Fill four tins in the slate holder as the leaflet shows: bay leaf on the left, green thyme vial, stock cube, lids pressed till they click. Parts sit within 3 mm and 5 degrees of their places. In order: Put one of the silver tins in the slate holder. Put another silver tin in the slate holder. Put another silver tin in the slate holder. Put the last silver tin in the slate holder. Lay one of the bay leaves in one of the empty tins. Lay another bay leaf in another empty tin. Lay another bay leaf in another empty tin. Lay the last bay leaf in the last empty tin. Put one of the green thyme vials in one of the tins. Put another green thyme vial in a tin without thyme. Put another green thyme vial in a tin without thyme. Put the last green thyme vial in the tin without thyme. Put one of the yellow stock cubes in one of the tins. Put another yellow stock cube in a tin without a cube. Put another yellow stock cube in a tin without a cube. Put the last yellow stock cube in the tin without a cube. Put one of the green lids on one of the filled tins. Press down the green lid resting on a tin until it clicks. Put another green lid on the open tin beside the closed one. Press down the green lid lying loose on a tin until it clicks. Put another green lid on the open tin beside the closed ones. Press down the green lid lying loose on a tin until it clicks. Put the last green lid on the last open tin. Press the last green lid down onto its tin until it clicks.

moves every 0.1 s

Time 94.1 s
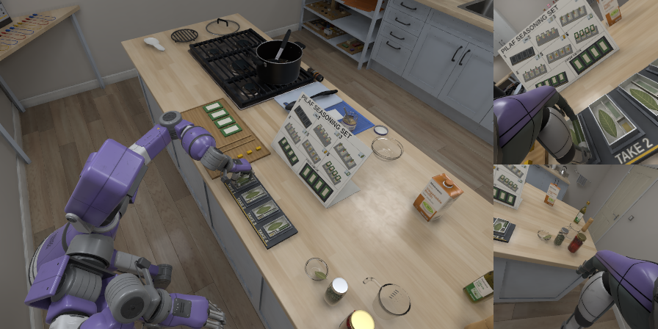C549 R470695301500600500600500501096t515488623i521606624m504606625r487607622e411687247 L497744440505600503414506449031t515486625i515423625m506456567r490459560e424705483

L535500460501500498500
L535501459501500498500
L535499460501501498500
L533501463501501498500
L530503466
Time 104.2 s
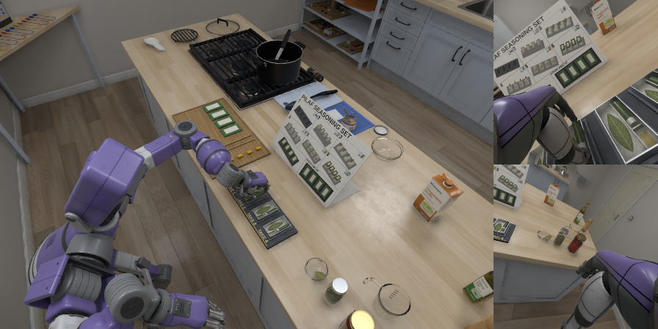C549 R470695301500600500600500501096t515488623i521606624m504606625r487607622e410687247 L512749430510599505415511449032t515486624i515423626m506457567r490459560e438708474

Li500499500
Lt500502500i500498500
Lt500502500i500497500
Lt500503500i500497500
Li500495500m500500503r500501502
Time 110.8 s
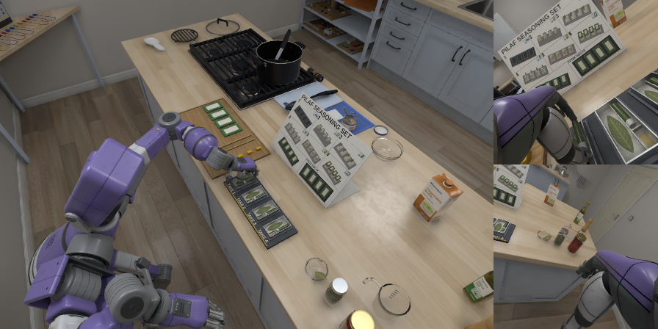C549 R470695301500600500600500501096t515488623i521606624m504606625r487607622e410687247 L501748448510599505414511450031t515485624i515422625m506457567r490459560e420707486

L500505500t500495500i501505500m500499500r500500499
L500504500t500498500i500502500m500499500
L500503500t500501500i500499500m500501500r500500501
Lt500501500i500499500m500501500r500500501
Lt500502500i500498500
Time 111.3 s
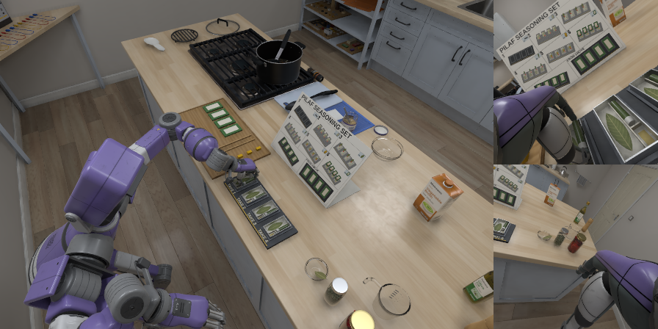C549 R470695301500600500600500501096t515488623i521606624m504606625r487607622e410687247 L501749448510599505414511450033t515487624i515421625m506457567r490459560e420708486

L500500500t500503500i500498500
Lt500504500i500496500
Lt500502500m500500503r500501503
Lm500500505r500501504
Li500499500m500500506r500501504
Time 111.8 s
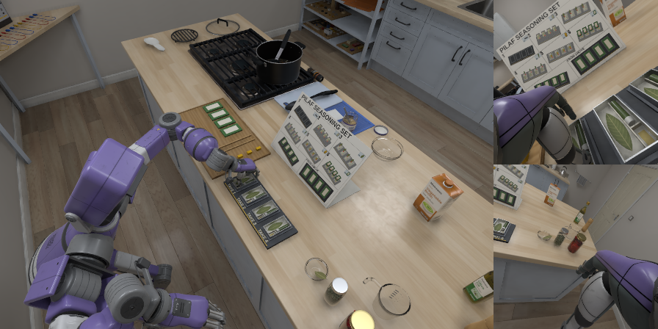C549 R470695301500600500600500501096t515488623i521606624m504606625r487607622e410687247 L501749448510599505414511450038t515490624i515417625m506457570r490460563e420708486

L499498501t500496500i500503500m500499505r500500503
L497491505t500491500i500509500r500500502
L493484512499500501500t500488500i500512500
L484485526499500502500t500498500i500503500
L476491540498500503500t501495499i501505499m500500497r500499498
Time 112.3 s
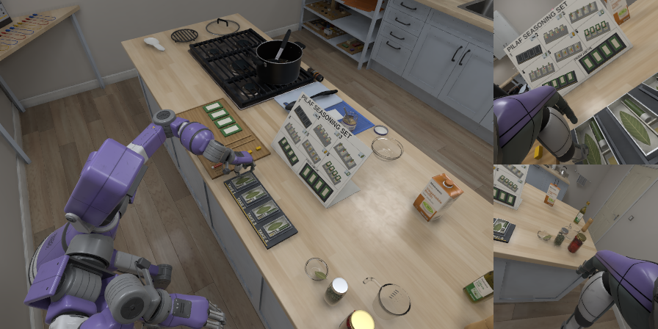C549 R470695301500600500600500501096t515488623i521606624m504606625r487607622e410687247 L496744456508600504414509450026t515481624i515426625m506456574r490460566e414706488

L472496547498500504500t500498500i500503500m500501500r500500501
L471499549498500504500t500497500m500500501r500500501
L473502546498500504500i500501500m500500501
L476505542498500504500t500495499i500506499m500500498r500500498
L483509530t500499500i500502500m499500500r500500499
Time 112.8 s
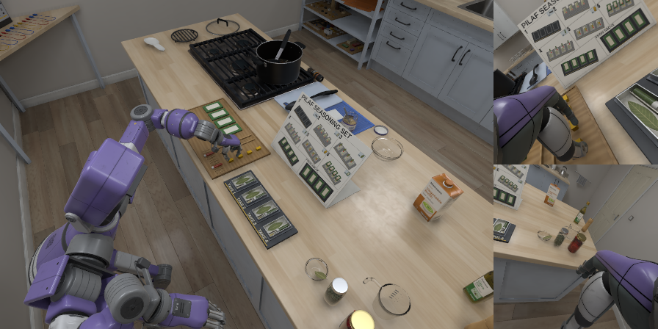C549 R470695301500600500600500501096t515488623i521606624m504606625r487607622e410687247 L482745479501600500414501449017t515476624i515432625m506457573r490460565e391704494

L491512516499500501500t500496499i500505499m500500499r500500499
L496509506t500501501i500497501m500500502r500500501
Lm500500501
hold
Lt500501500i500499500
L500501499
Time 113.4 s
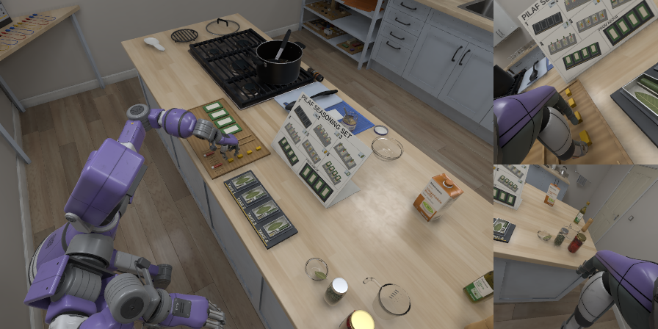C549 R470695301500600500600500501096t515488623i521606624m504606625r487607622e410687247 L480748482501600500414500450019t515477625i515429626m506457574r490460566e387704494

L500506499500500501500
L500511499
L501512499
L500510500t500497500i500504500
L500507500501499500500t500495500i500506500
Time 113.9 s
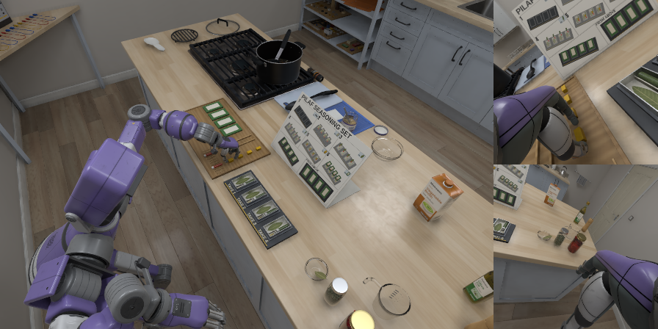C549 R470695301500600500600500501096t515488623i521606624m504606625r487607622e410687247 L480753482500600500414500449017t515476624i516431626m506457574r490460566e387704494

L500504500t500495500i500506500
L500502500500500500500t500495500i500505500
Lt500498499i500504499
Lt500495499i500507498m500500498r500500498
L500500500m500500497r500500497
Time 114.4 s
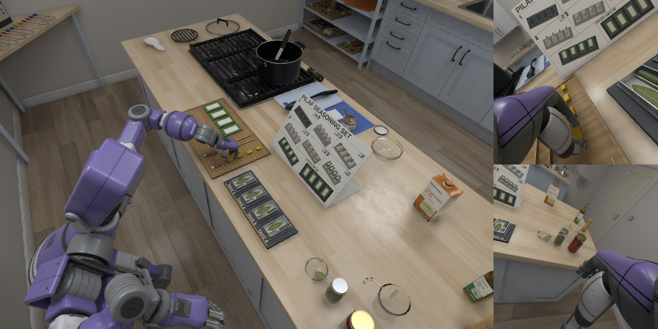C549 R470695301500600500600500501096t515488623i521606624m504606625r487607622e410687247 L480753482500600500414500449011t515472624i515437625m506457573r490460565e387704494

L500498500t500494499m500500497r500500497
L501489498m500500497r500500497
L503479494m500500497r500500497
L509476480m500500497
L515480466m500500497r500499498
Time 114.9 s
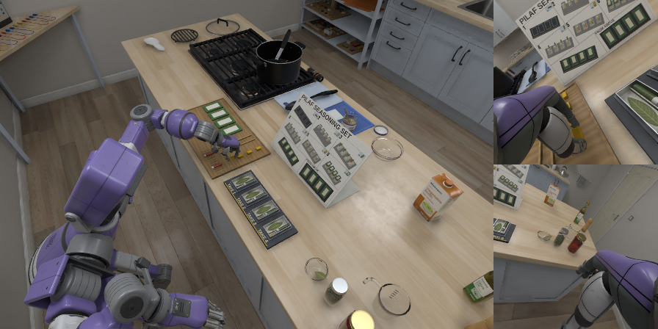C549 R470695301500600500600500501096t515488623i521606624m504606625r487607622e410687247 L482746478500600500414500449011t515472624i515437625m506456569r490460560e391704494

L520488456
L522495452e545501491
L522499452e547499487
L522500451e547499484
L522500451e547501480
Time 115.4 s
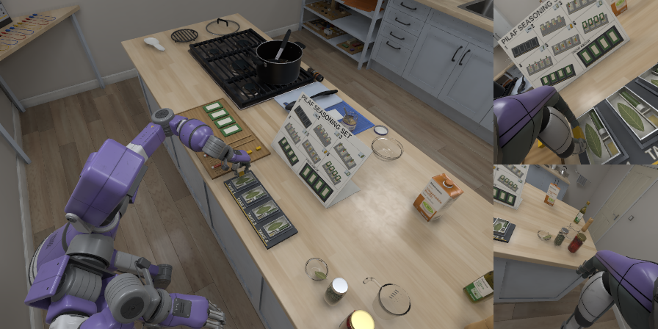C549 R470695301500600500600500501096t515488623i521606624m504606625r487607622e411687247 L493743454500600500414500449011t515472624i515437625m506457567r490459559e414705489

L522500451e545499477
L522501452
L522501451
L522500450
L522499450500501499500e538498465
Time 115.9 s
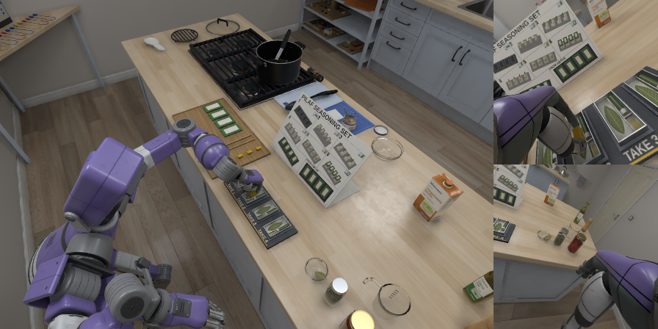C549 R470695301500600500600500501096t515488623i521606624m504606625r487607622e410687247 L507743425499600500414499449011t515472624i515437625m506457567r490459559e437705474

L521500452
L521500451
L522499451
L522501451
L521501454e521496457
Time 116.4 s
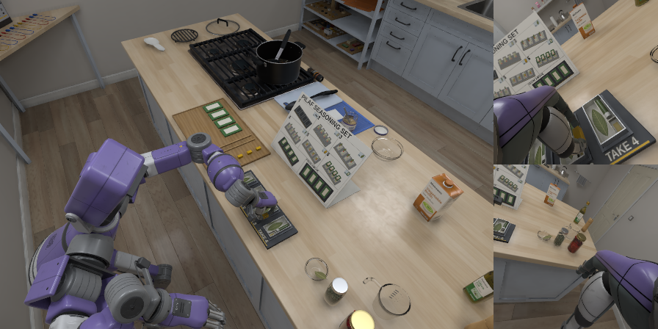C549 R470695301500600500600500501096t515488623i521606624m504606625r487607622e411687247 L518744399499600500414500450011t515472624i515437625m506457567r490459559e454705452

L519502458
L514503469
L508507480
L504505491
hold
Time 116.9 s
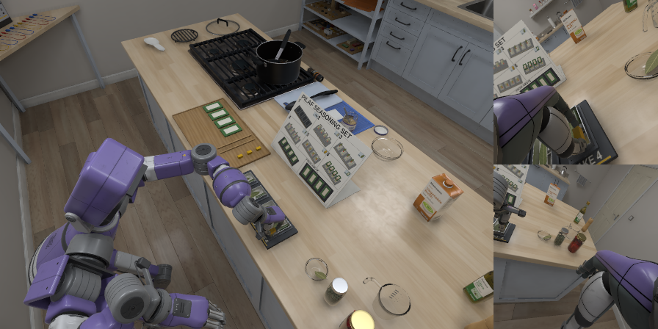C549 R470695301500600500600500501096t515488623i521606624m504606625r487607622e410687247 L524745387500600500414500450011t515472624i515437625m506457567r490459559e460705437

hold
hold
hold
L500503500499501500500
L500507500498502499500
L500507501
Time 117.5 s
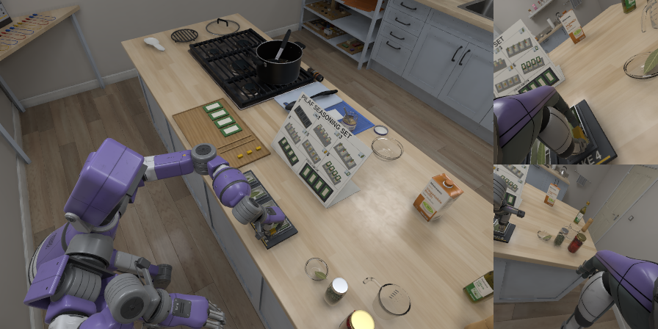C549 R470695301500600500600500501096t515488623i521606624m504606625r487607622e410687247 L524746387500600499413500451011t515472624i515437625m506457567r490459559e460706439

L500506500t501495499i501504499
L500504499t500498500i500501500
L500503500t500501500i500499500
Lt500501500i500499500
Lt500502500i500498500
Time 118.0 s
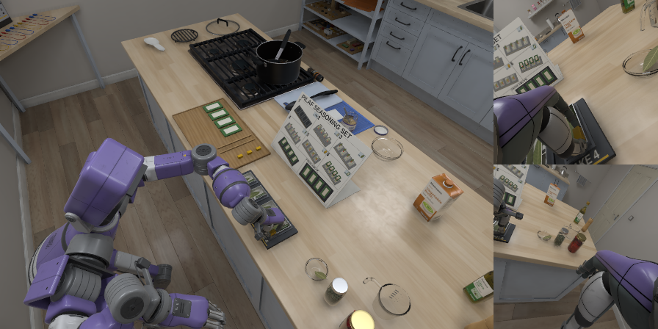C549 R470695301500600500600500501096t515488623i521606624m504606625r487607622e410687247 L524749387501600498413500451013t515473625i515435626m506457567r490459559e460707439

Lt500503500i500498500
Lt500504500i500496500
Lt500502500i500496500m500500502r500501503
Lr500501505
L499499501i499498500m500500502r500501505
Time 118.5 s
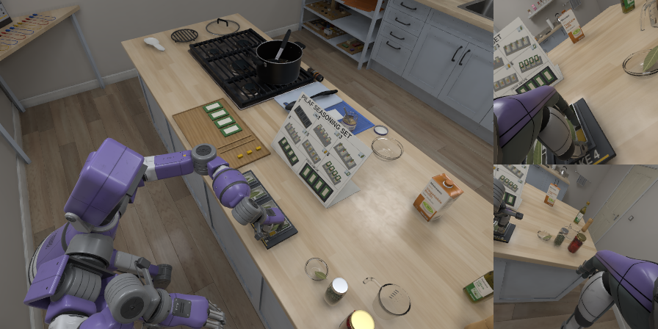C549 R470695301500600500600500501096t515488623i521606624m504606625r487607622e410687247 L524749387501600498413500451018t515477625i515431626m506457568r490460562e460707439

L498492506m500500502r500500503
L496485513i500499500m500500502r500500502
L491487528m500500502
L487492542501500501500m500500502e485495537
L485497550m500500502e479496544
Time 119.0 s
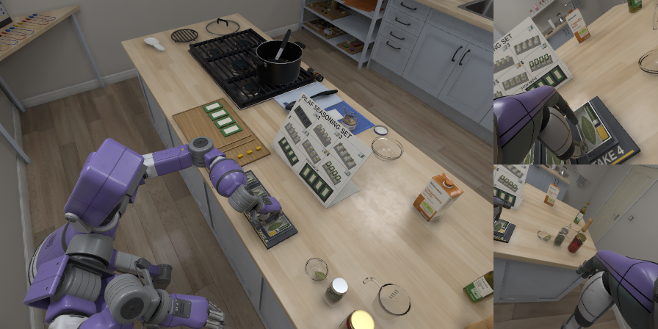C549 R470695301500600500600500501096t515488623i521606624m504606625r487607622e410687247 L520744399501600499413500451019t515477625i515429626m506457571r490460566e456705449

L484499551m500500502e476499543
L484500550500499500500m500500502e474501540
L484500550m500500502e471501538
L484500552e468501537
L484499552500500501500e466500534
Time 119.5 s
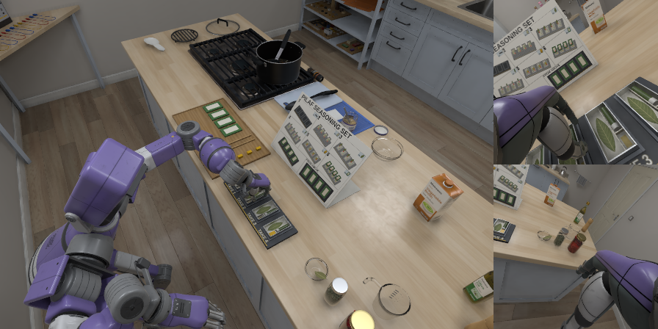C549 R470695301500600500600500501096t515488623i521606624m504606625r487607622e410687247 L511743426501600499413501450019t515477625i515429626m506457574r490460566e440705471

L484500550e466501530
L484500551e464500528
L483501552e463501525
L484499551500499500500e462499522
L484500551
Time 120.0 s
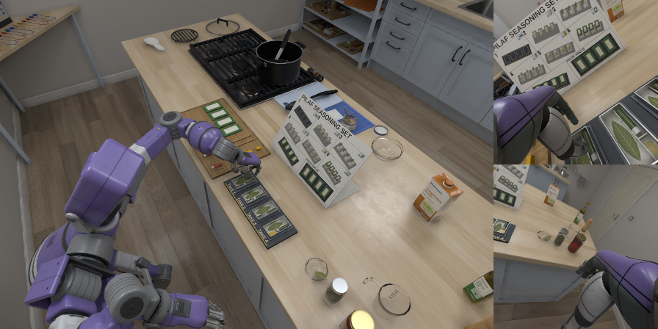C549 R470695301500600500600500501096t515488623i521606624m504606625r487607622e410687247 L502743453500600499413500450019t515477625i515429626m506457574r490460566e420705486

L484501551
L484501552
L484500552
L485502548501499500500
L486505544
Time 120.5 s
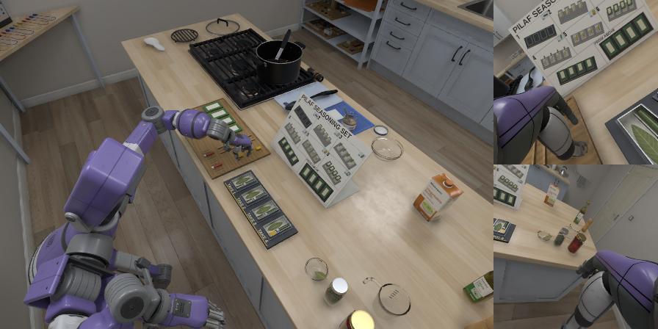C549 R470695301500600500600500501096t515488623i521606624m504606625r487607622e410687247 L494744480500600500414500450019t515477625i515429626m506457574r490460566e401705492

L491509530
L495512517
L498509507
hold
hold
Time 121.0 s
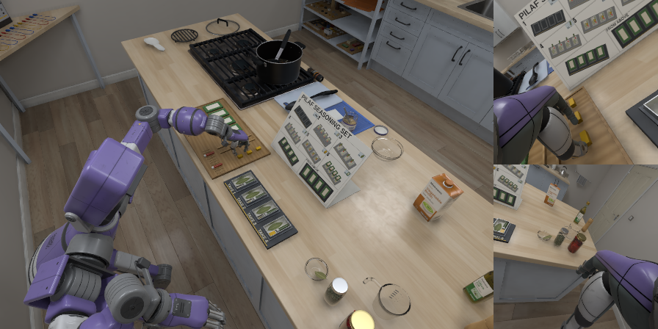C549 R470695301500600500600500501096t515488623i521606624m504606625r487607622e410687247 L491748488500600500414500449019t515477625i515429626m506457574r490460566e396705493

hold
L500506499500500501500
L501512499
L501513499
L500511499t501496500i500504500
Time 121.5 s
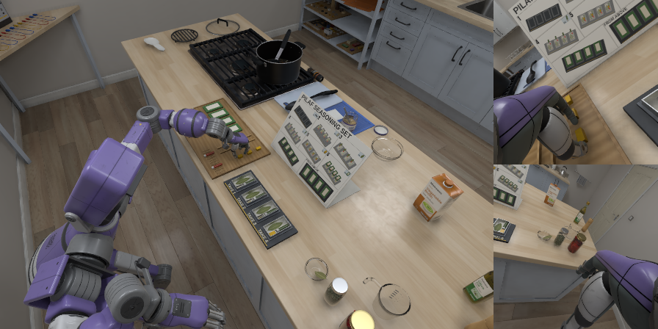C549 R470695301500600500600500501096t515488623i521606624m504606625r487607622e410687247 L491752488499600500414499449019t515477625i515429626m506457574r490460566e396705493

L500506499t501494500i500506500
L500503500t500494500i500506500
Lt500498499i500503499
Lt500494498i501507498m500499498r500500498
Lm500500497r500500497
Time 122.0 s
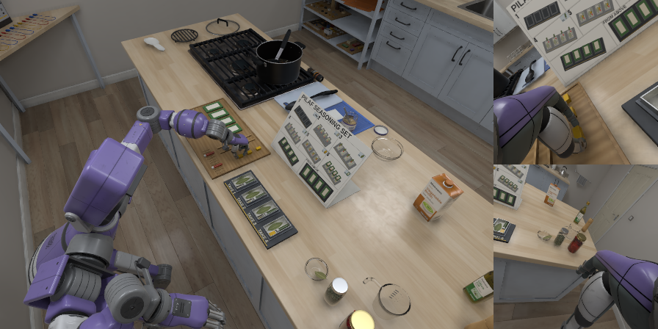C549 R470695301500600500600500501096t515488623i521606624m504606625r487607622e410687247 L491753488499600500414500449010t515471624i516435625m506456573r490460565e396706493

Li500505499m500500497r500500497
L500498500m500500497r500500497
L500489498m500500497r500500497
L502478493m500500497r500499498
L506476477
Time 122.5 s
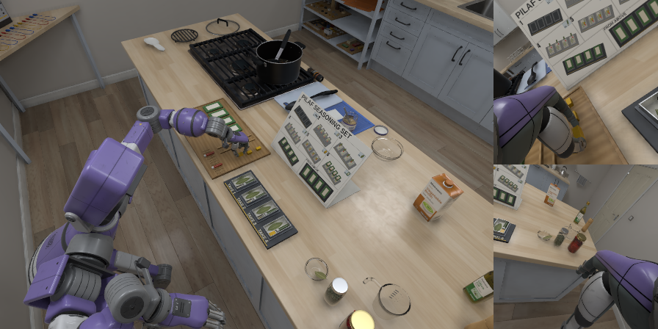C549 R470695301500600500600500501096t515488623i521606624m504606625r487607622e410687247 L492747486500600500414500449010t515470624i515435625m507456568r490459560e397705493

L511480461m500499498r500499499
L513489451e531499493
L514495447e535498490
L514499446e536498488
L514500445
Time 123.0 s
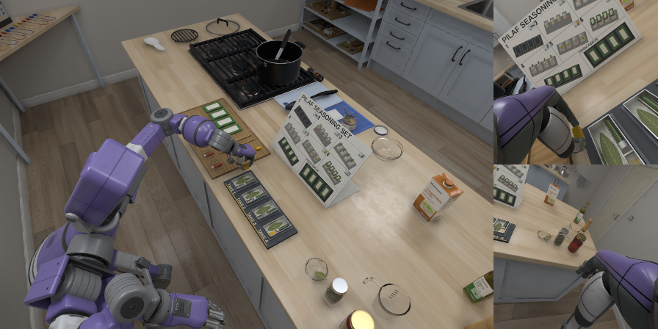C549 R470695301500600500600500501096t515488623i521606624m504606625r487607622e411687247 L499743459500600500414500449010t515470624i515435625m507456566r490458559e413705489

L514500446
L514500446
L514500446
L514500446
L514501445e538498468
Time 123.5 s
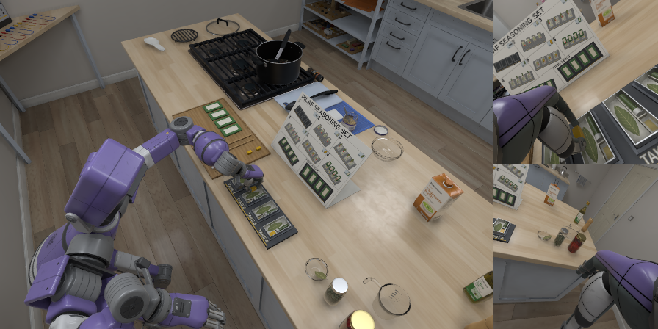C549 R470695301500600500600500501096t515488623i521606624m504606625r487607622e411687247 L507743430499600500414500449010t515470624i515435625m507456566r490458559e435706476

L513501447e534497467
L513500448e533498463
L512502453e527500466
L509504465500501499500
L506506478
